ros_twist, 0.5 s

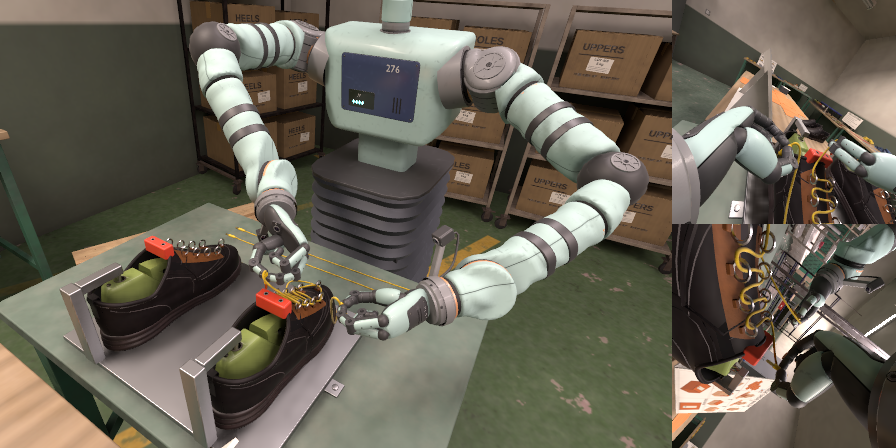R 629 100 177, 97 9 -21, -9 100 0, 0, tips 15 32 90, 17 44 91, 6 37 53. L 598 197 153, 20 -96 -20, -98 -20 -3, 0, tips 15 -31 90, 16 -44 92, 6 -38 54. Base. Camera 927 361 491, -76 -41 -50, -50 86 6

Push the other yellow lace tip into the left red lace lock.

right_twist: {linear: {x: 0.000, y: 0.000, z: 0.000}, angular: {x: 0.00, y: 0.00, z: 0.00}}
right_gripper: {position: 0.000}
right_thumb: {thumb_x: 0.000, thumb_y: 0.000, thumb_z: 0.000}
right_index: {index_x: 0.000, index_y: 0.000, index_z: 0.000}
right_middle: {middle_x: 0.000, middle_y: 0.000, middle_z: 0.000}
left_twist: {linear: {x: 0.072, y: -0.055, z: 0.008}, angular: {x: -0.55, y: -0.07, z: 0.06}}
left_gripper: {position: 0.000}
left_thumb: {thumb_x: 0.000, thumb_y: 0.000, thumb_z: 0.000}
left_index: {index_x: 0.000, index_y: 0.000, index_z: 0.000}
left_middle: {middle_x: 0.000, middle_y: 0.000, middle_z: 0.000}
cmd_vel: {linear: {x: 0.000, y: 0.000}, angular: {z: 0.000}}
